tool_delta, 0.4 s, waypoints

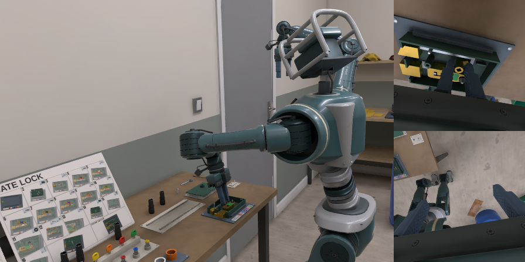R 403 91 1602, 0 100 0, 58 0 82, 110. L 83 567 1285, 21 97 -15, 57 0 82, 19. Base. Camera 595, -1 21 98, 100 5 0

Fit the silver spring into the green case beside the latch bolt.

L496500480501500503500 B500500500
